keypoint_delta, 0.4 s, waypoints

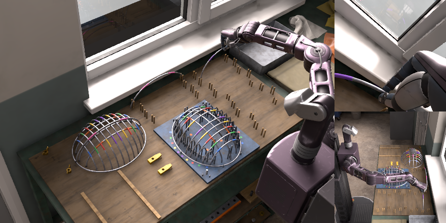R 269 1102 1406, -10 98 15, -52 -18 84, 0, tips 13 31 104, 14 44 106, 6 37 55, -8 34 50, -18 34 46. Base. Camera 1269, 2 73 68, 100 -3 0

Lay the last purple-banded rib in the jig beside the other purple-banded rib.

R496433483t500507498i501493498m500500500r500500500l500500500 B500500500
